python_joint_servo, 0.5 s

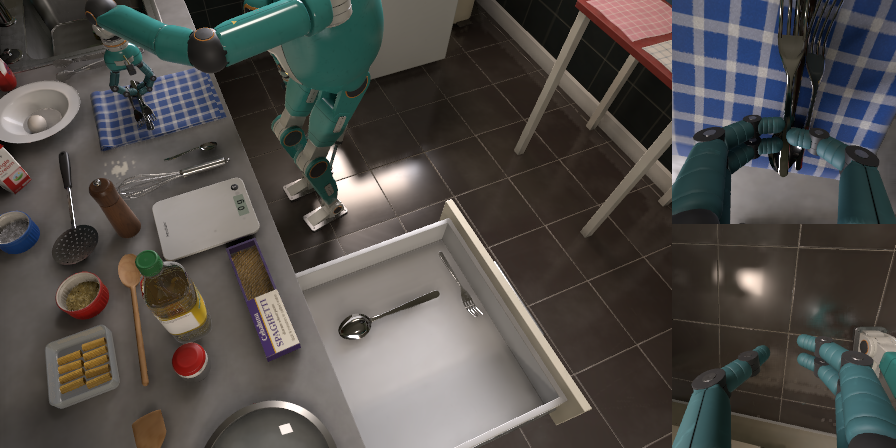R joints 9 27 -94 42 6 -22 3, -102 -346 328, -19 -12 -97, 1 99 -13, 30, tips 0 -24 146, 12 22 147, -12 22 147. L joints 103 31 -71 73 -93 95 63, 539 24 937, 1 7 -100, 100 -2 1, 2, tips 0 11 130, 12 -7 131, -12 -8 131. Torso joints 451. Base. Camera 598 1162 1832, -28 -46 -84, -85 52 0
right.servo_j([0.153, 0.477, -1.646, 0.733, 0.097, -0.379, 0.048])
right.gripper.move(0.030)
right.move_thumb(0.000, -0.024, 0.146)
right.move_index(0.012, 0.022, 0.147)
right.move_middle(-0.012, 0.022, 0.147)
left.servo_j([1.790, 0.543, -1.246, 1.281, -1.617, 1.658, 1.094])
left.gripper.move(0.002)
left.move_thumb(0.000, 0.011, 0.130)
left.move_index(0.012, -0.007, 0.131)
left.move_middle(-0.012, -0.008, 0.131)
torso.move(0.451)
base.move(0.000, 0.000, 0.000)

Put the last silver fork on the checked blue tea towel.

right.move_thumb(0.000, -0.025, 0.146)
right.move_index(0.012, 0.023, 0.147)
right.move_middle(-0.012, 0.023, 0.147)
left.gripper.move(0.019)
left.move_thumb(0.000, 0.019, 0.130)
left.move_index(0.012, -0.018, 0.131)
left.move_middle(-0.012, -0.018, 0.131)
